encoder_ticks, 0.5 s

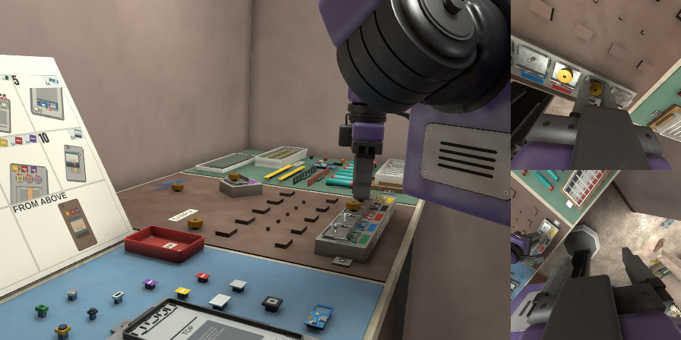R joints 151 68 69 122 1 -139 110, 338 -257 308, 0 0 -100, 0 -100 0, 94. L joints 146 1 44 122 -28 -45 135, 343 19 52, 0 0 -100, 78 -63 0, 23. Torso joints 687. Base. Camera -241 587 252, 84 -50 -21, -50 -86 3
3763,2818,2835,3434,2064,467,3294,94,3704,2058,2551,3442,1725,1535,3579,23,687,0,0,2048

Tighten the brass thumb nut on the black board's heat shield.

3763,2819,2835,3436,2063,467,3294,94,3560,2187,2646,3444,1538,1382,3074,12,688,0,0,2048
